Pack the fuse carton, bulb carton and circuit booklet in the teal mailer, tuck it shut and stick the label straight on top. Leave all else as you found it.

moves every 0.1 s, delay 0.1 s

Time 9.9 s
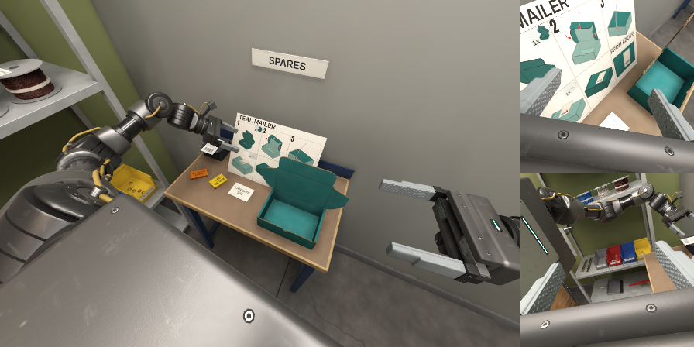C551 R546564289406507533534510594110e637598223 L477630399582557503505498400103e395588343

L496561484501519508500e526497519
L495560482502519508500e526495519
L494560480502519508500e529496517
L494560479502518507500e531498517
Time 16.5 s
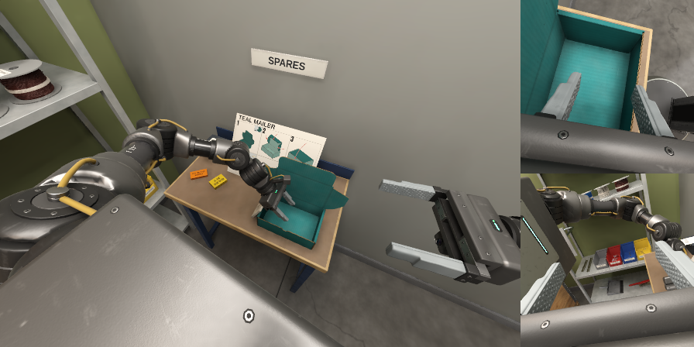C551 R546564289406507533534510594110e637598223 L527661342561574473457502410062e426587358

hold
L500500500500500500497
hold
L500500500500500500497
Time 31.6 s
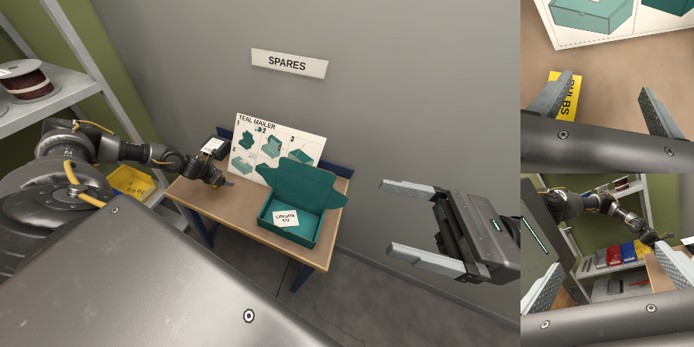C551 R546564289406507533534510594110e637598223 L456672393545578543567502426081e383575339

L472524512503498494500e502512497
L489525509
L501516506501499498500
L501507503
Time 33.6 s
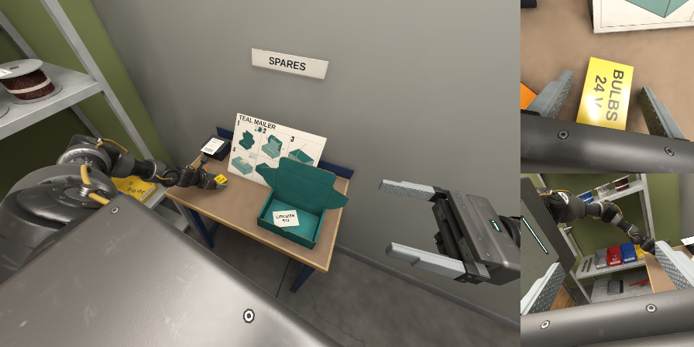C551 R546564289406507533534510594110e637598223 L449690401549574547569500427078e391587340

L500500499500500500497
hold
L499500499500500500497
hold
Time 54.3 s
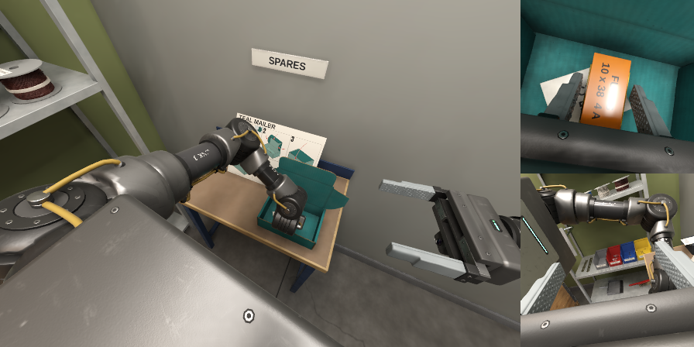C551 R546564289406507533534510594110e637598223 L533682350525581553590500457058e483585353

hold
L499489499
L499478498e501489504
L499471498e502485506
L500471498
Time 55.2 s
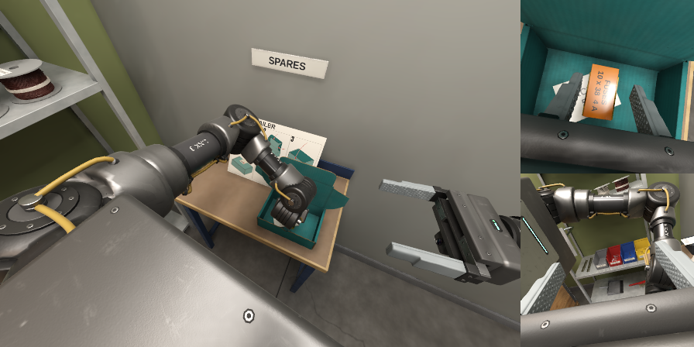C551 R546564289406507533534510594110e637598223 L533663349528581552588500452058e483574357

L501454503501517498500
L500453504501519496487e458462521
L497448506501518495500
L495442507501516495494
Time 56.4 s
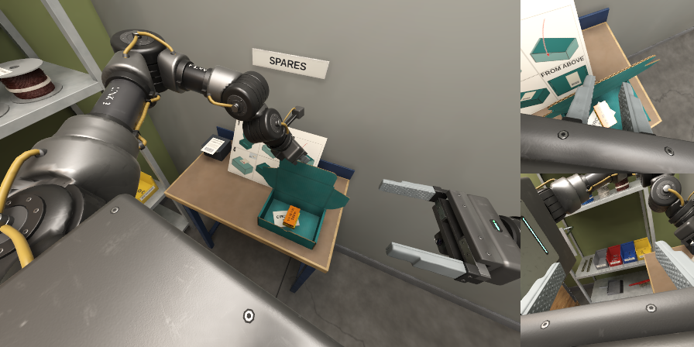C551 R546564289406508533534510594110e638598223 L537605367561575526540500408030e437538367

L530483534501505501500
L522489525501503501500
L511494514
hold
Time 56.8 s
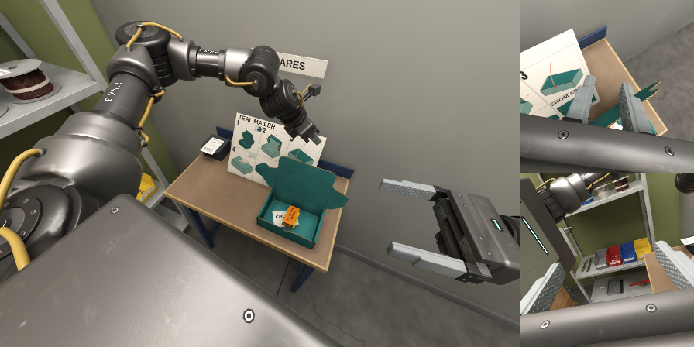C551 R546564289406507533534510594110e637598223 L546600377561575524535501406030e442536367

hold
hold
hold
hold
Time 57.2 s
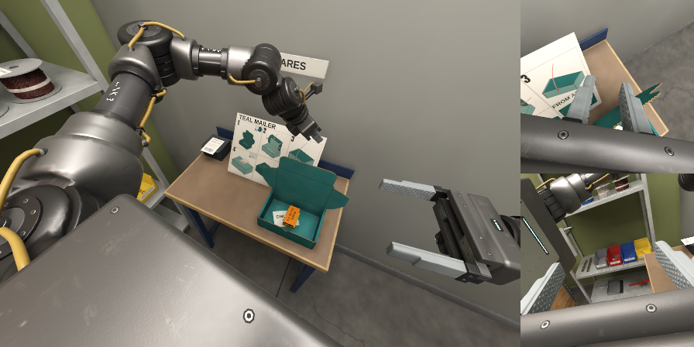C551 R546564289406507533534510594110e637598223 L546600377561575524535501406030e443536367

hold
B500500495
B500500485
B500500474
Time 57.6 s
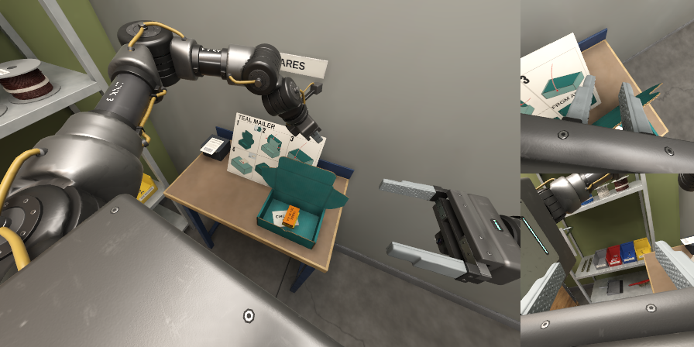C551 R546564289406507533534510594110e638598223 L546600377561575524535501406030e443537367

L503500499 B500500463
R503500498 B500500454
B500500444
L501499499 B500500437
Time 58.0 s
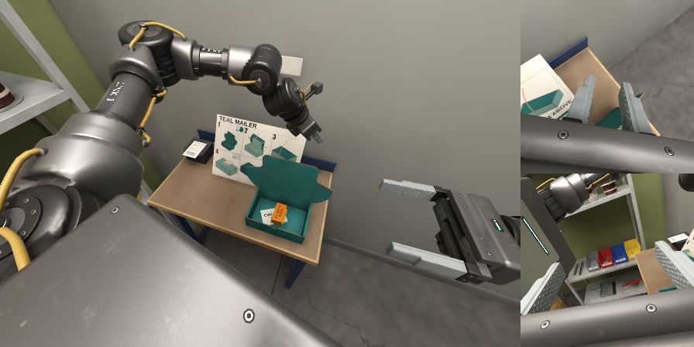C551 R547564289406507533534510594110e637598223 L546600377561575524535501406030e443537367

B500500430
L501499499 B500500425
B501500420
B501500417
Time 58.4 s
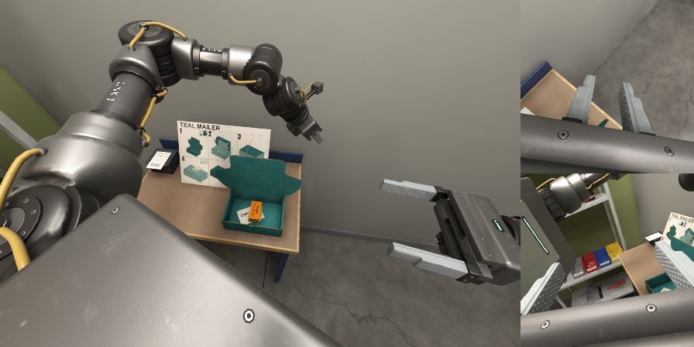C551 R547564289406507533534510594110e638598223 L547600377561575524535501406030e444536367

L501500499 B500500416
B500500418
B500500419
B500500421
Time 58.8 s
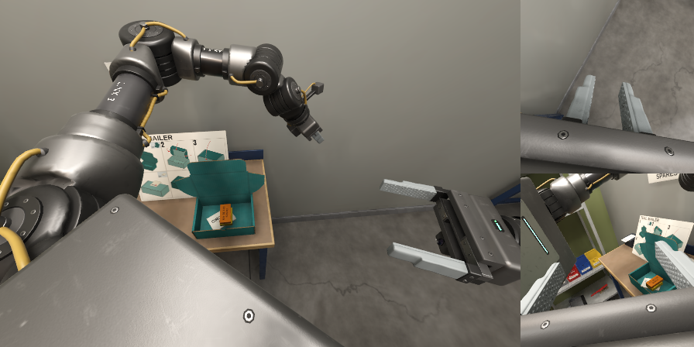C551 R547564289406507533534510594110e637598223 L547600377561575524535501406030e443536367

B500500426
L499500500 B500500432
B500500440
B500500448
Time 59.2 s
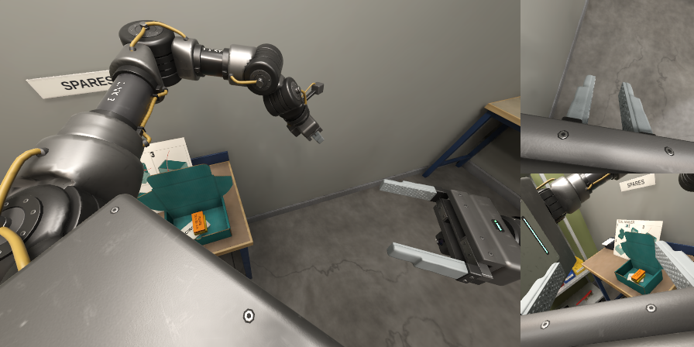C551 R547564289406507533534510594110e637598223 L546600377561575524535501406030e443536367

L498499500 B501500457
B501500466
L498500501 B500500478
R499500501 B500500488
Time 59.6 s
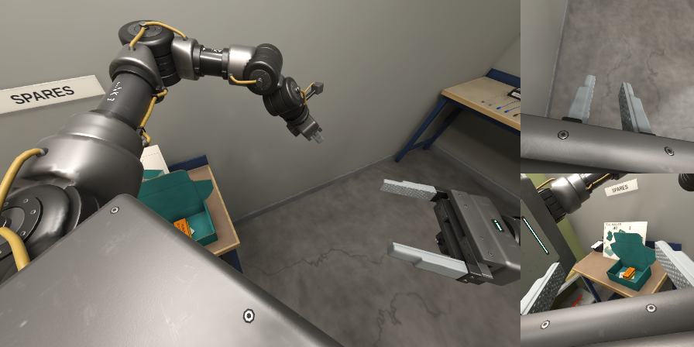C551 R547564289406507533534510594110e637598223 L546600377561575524535501406030e443536367

R498500501 L497500501 B496500497
B485500501
B470500502
B456500503
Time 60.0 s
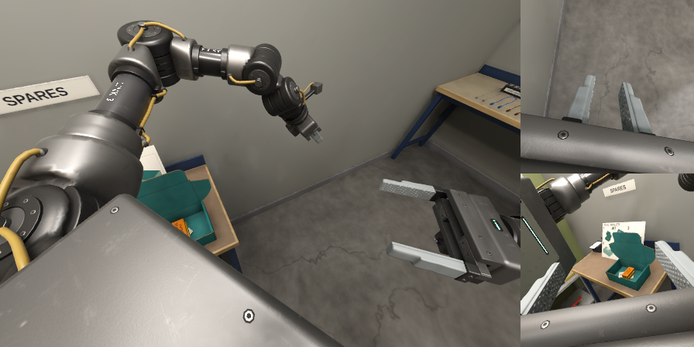C551 R546564289406507533533511594110e636598221 L545601377561576523535501406030e441536364

B446500503
B439500504
B437500504
B440500504
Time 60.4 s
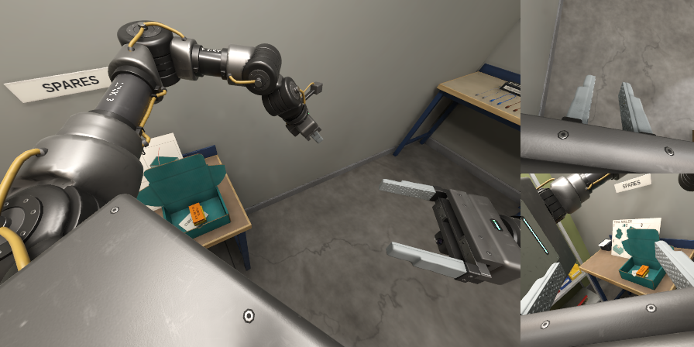C550 R546563289406507533533510594110e638598225 L546600378561575524535501406030e443537368

B446500503
B456500502
B469500502
B484500501
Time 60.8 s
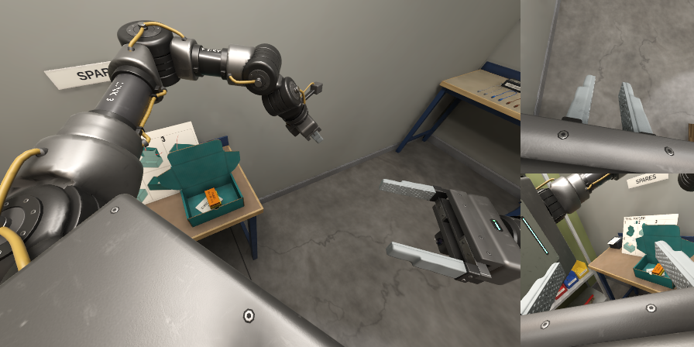C550 R547563289406507533534510594110e638598225 L546599378561575524535502406030e443537368

B496500503
B501500510
B502500521
B501500531
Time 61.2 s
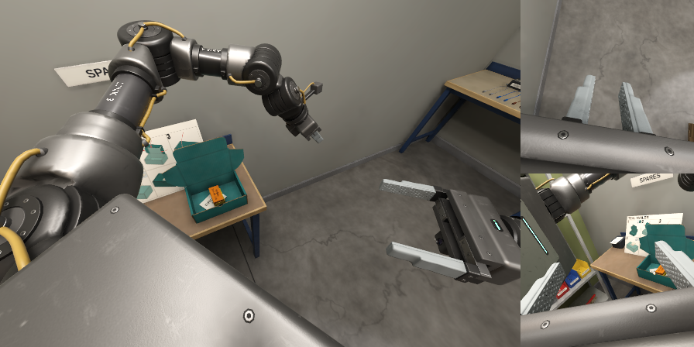C551 R546564289406507533534510594110e636598222 L546600377561576524535501406030e441536366

B501500541
R495498497 L495498497 B501500549
L497499500 B501500558
B501500565
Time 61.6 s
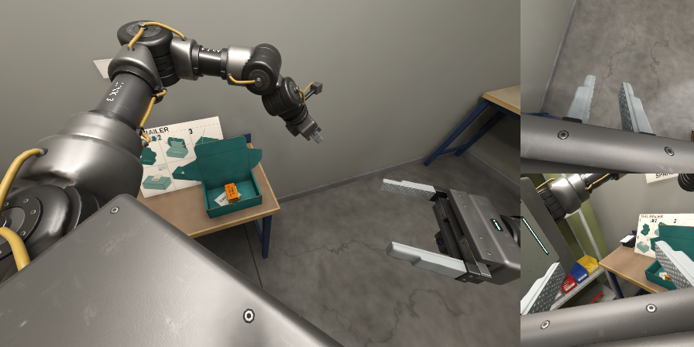C550 R546563289406507533534510594110e638598224 L546600378561575524535501406030e443537368

B502500572
R499500501 L499500500 B502500576
B502500580
L497499499 B502500582
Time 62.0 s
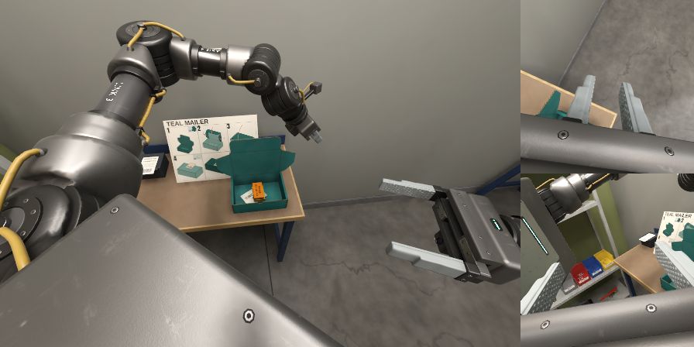C551 R546564289406507533533510594110e637598223 L545600377561575524535501406030e442537367

B502500585
B502500584
B502500583
B502500581
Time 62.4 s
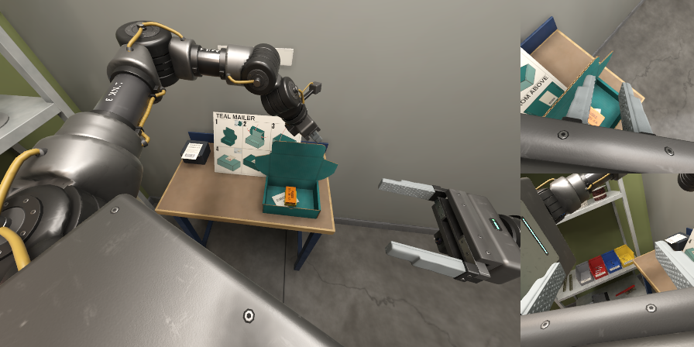C551 R546564289406507533533510594110e637598224 L545600378561575524535501406030e442537367

B502500577
B502500572
B502500566
L501500499 B501500559
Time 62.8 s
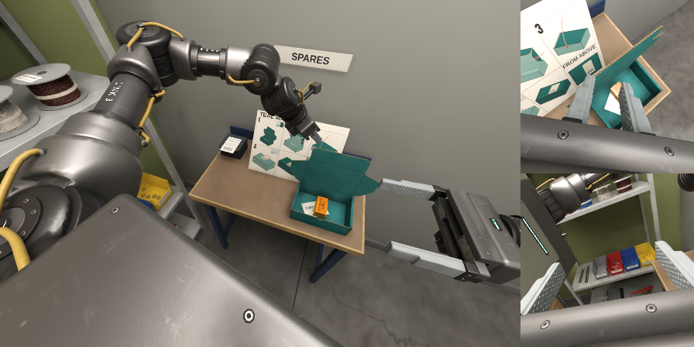C551 R546563289406507533533510594110e637598224 L545600377561575524535501406030e442537367

B501500551
B501500542
L501499499 B501500532
R501500499 B501500522
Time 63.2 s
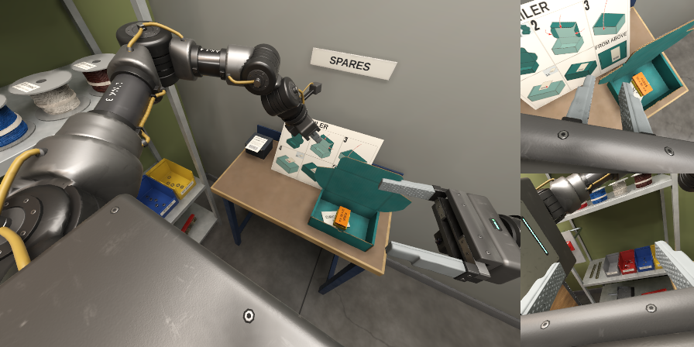C551 R546563289406507533533510594110e637598224 L545600377561575524535501406030e442537367

L502499499 B501500512
R502500499 L503500499
hold
L501500499
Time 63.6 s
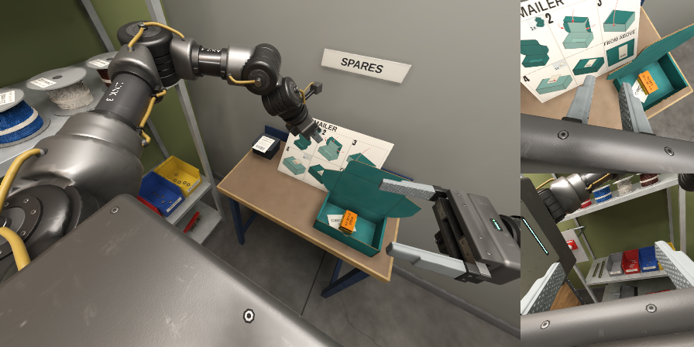C551 R546564289406507533534510594110e637598223 L546600377561575524535501406030e443537367

R500500499
hold
hold
hold
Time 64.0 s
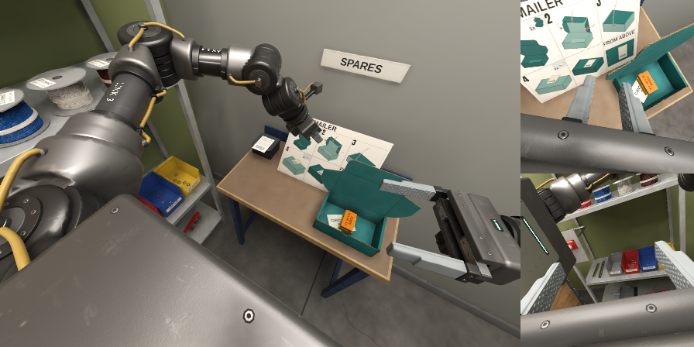C551 R546564289406507533534510594110e637598223 L546600377561575524535501406030e443537367

hold
R510507503499498498500 L502505501500504501500
R520515508497496495500 L504511503499508502500
R531523513495493490500 L506516505499514503500
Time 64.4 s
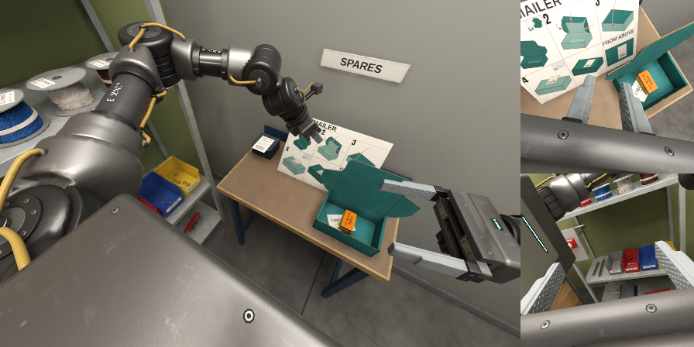C551 R550566290405510531532511594110e638597223 L546602378561576521531501405030e443538367

R537527517493491486491 L507517506499518503500
R540528519492490484500 L507519506499520504500
R541527519492490483480 L507520506499520504500
R543526521492492482500e513443526 L506520506499520504500
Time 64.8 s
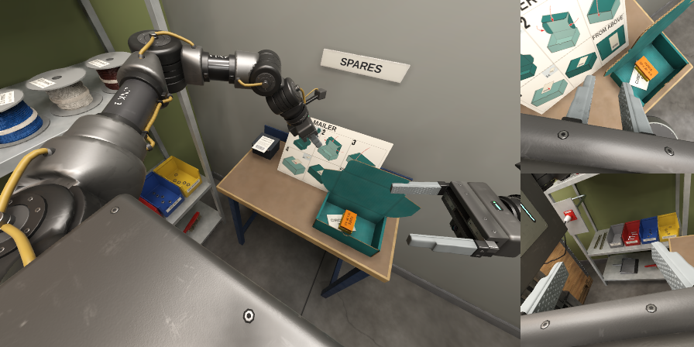C551 R564576297406530517522515596090e643584229 L549609380561579505507501400030e447541367

R546525524491494482488e512432525 L506521505500521504500
R550523528491497482500e507427524 L506521506500521504500
R552521530491500482488e500429528 L506522506501520505500
R554517531491502481500e491427531 L506522507501520505500
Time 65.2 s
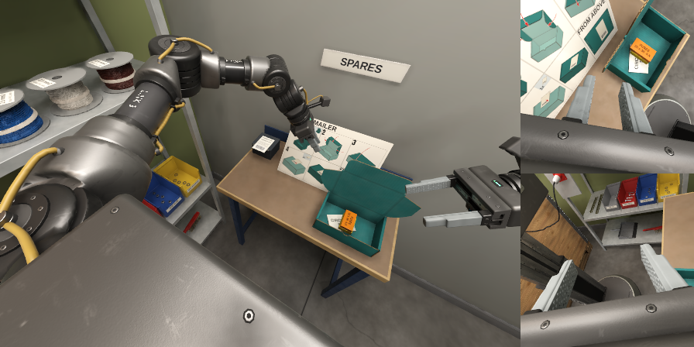C551 R583585307415552507521521596066e646558239 L551617382555583489479500402030e456543367

R554514530491503481488e484428534 L507523507501520504500
R554510528491504480500e477432536 L509527505501520504500
R553510525493505480488e471440535 L511531503502518503500
R553516524495505479500e471453531 L513531499502514503500
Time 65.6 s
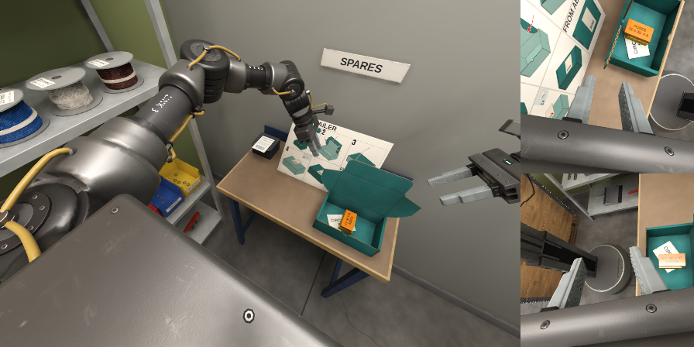C551 R603589317430571504531526592041e638532252 L555627384546586476455500411030e473546364

R553526522498505479489e475473527 L511527496501508502500
R549536521500505480500e482493523 L508516496
R545543520502505482500 L503506498
R540549520502505484500
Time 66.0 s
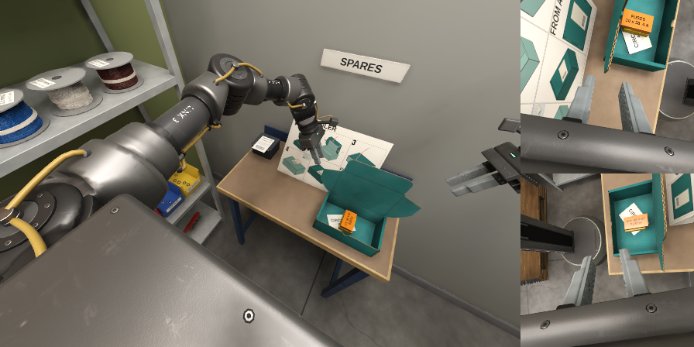C551 R623600325450586507543518589030e630527261 L558635383543587474448500414030e480551362

R536553520503505485500
R529555520504504486500
R524555518504504487500
R514547514503503490500
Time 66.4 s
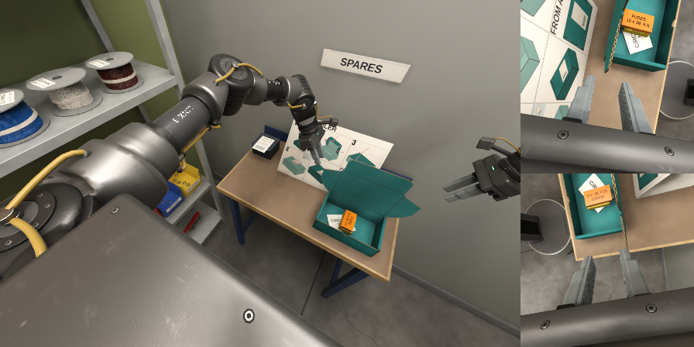C551 R636619332467593513550505587030e628537267 L558634383543587474448500414030e480551362

R505536510503503493500
R499522506502502496500
R497510502501501498500
hold
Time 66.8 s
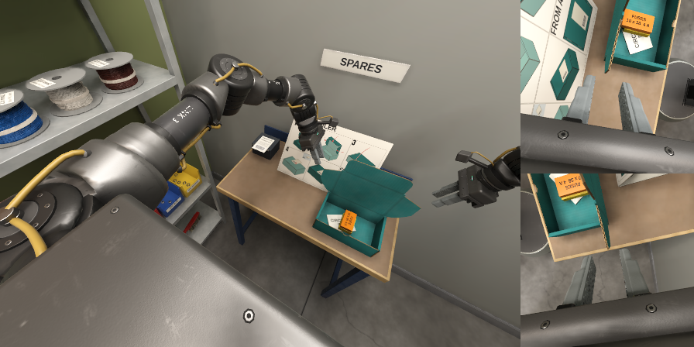C551 R637629335473595516552500585030e628543268 L558634383543587474448500414030e480551362

R498501500
hold
R498505501 L501504498
R495512502500499500500 L503510495
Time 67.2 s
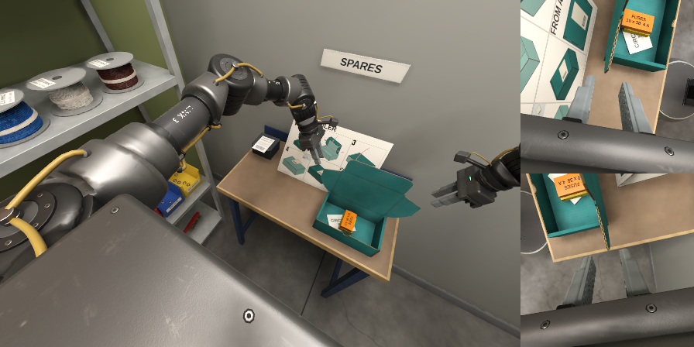C551 R637629335474595516552500585030e628543268 L558635383543587474448500414030e480551362

R492521504 L507519492
R491528505 L511526491
R491532506 L513529491
R492530505 L513528492
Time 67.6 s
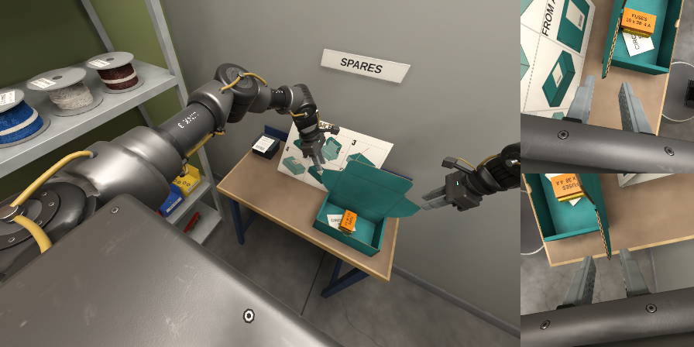C551 R634639337473595516551500586030e626550270 L562643380543587474448500414030e485557360

R493524504 L512522493
R494517502 L508516495
R496511501 L505509496
hold
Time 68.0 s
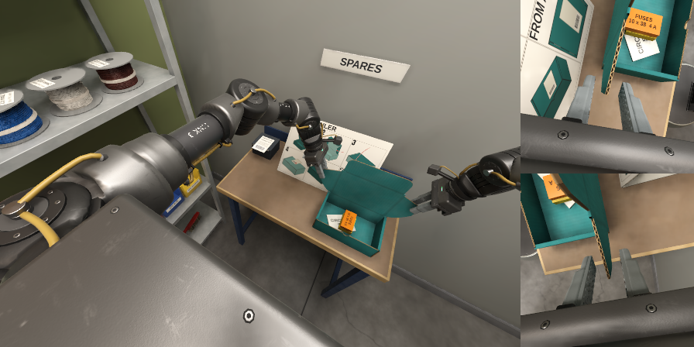C551 R632647338473595516551500586030e624555272 L565650378543587474448500414030e489563357

hold
hold
R500499500500499500494 L500500501501500500494
hold
R500500500500500500494
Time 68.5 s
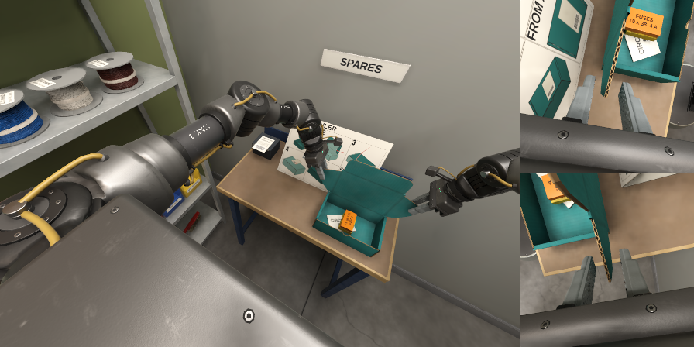C551 R632647338473595516551500586024e624556272 L565651378543587475448500414030e489563357

R500500500
R500500500500500500494 L500499499499500500494
hold
R500500500500500500495 L500500499500500500494
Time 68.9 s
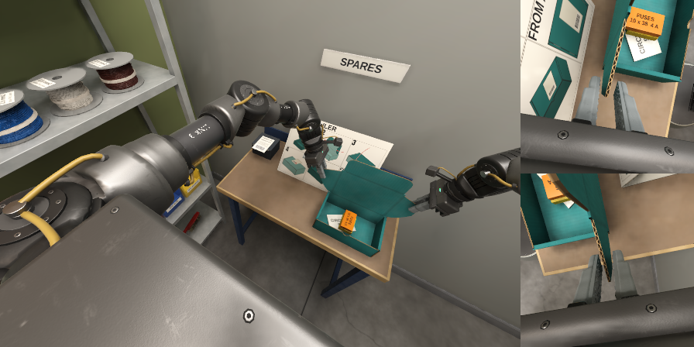C551 R632647338473595516551500586015e624556273 L565650378543587474448500414018e489563357

hold
R499499500500500500497 L499500500500500500496
R499499500
R500499500500500500497 L500500500500500500497
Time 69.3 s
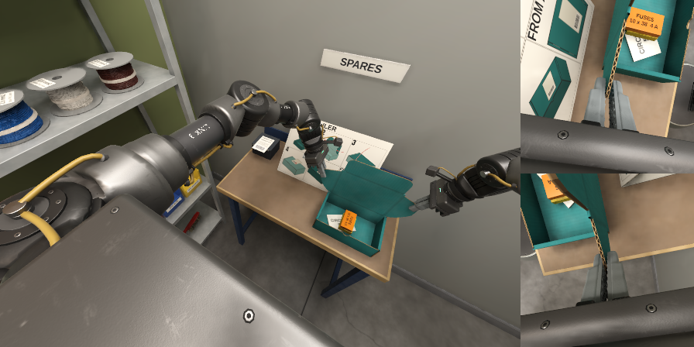C551 R632647338473595516551500586003e624556273 L565651378543587474448500414007e489563357

R500500500
hold
R500500500500500500504
R499500498500503500500 L499500498500497500497
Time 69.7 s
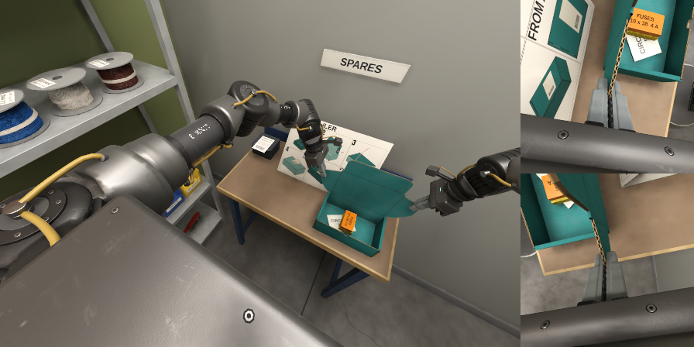C551 R632647338473595516551500586002e624556273 L565651378543587474448500414003e489563357

R497501496501508499500 L497501495501492499500
R496501493502513499500 L496501492502487498500
R495501492503515499500 L496501491503485498504
R494501492503517499500 L496501490502483497500
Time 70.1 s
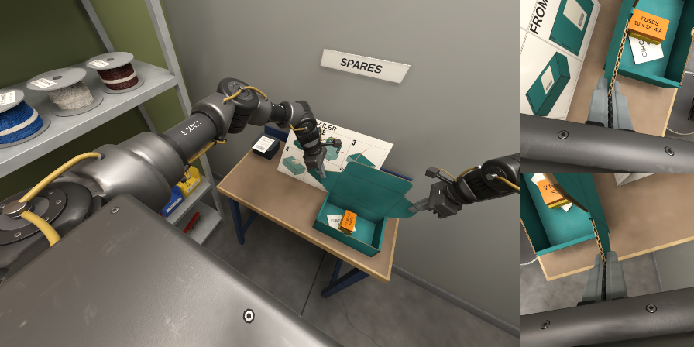C551 R631647337478595521562497578002e631555266 L564651376547587484461504408002e480563361

R494501493504518500500 L497501490502482497500
R493501493504519500500 L497502489502481497500
R492502492504520500500 L497502489502481496500
R491502492505520501500 L498502488502481496500
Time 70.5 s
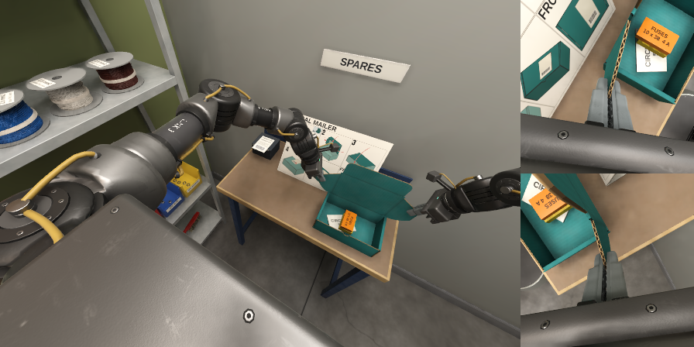C551 R628647333486594531579492561002e637556255 L562651372553585499485508402002e470565364

R491502492505521501500 L498502488502480496500
R491502493505521501500 L499503487502479495500
R490502494506521501500 L499503487502478495500
R490503494506521501500 L500503487502479495500
